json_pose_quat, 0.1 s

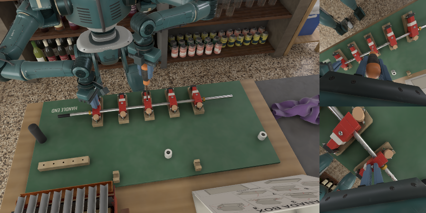R 405 -108 890, 0 0 -100, 82 -58 0, 8. L 437 111 1037, 0 0 -100, 74 67 0, 29. Base. Camera 1068 -27 1655, -59 18 -79, 29 96 0
{"right": {"position": [0.405, -0.108, 0.890], "rotation": [0.000, 0.888, 0.459, 0.000], "gripper": 0.008}, "left": {"position": [0.437, 0.111, 1.037], "rotation": [0.002, -0.403, -0.915, 0.000], "gripper": 0.029}, "base": [0.000, 0.000, 0.000]}

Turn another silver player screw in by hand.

{"right": {"position": [0.405, -0.107, 0.889], "rotation": [0.000, 0.979, 0.205, 0.000], "gripper": 0.000}, "left": {"position": [0.437, 0.111, 1.042], "rotation": [0.000, -0.314, -0.949, 0.004], "gripper": 0.000}}
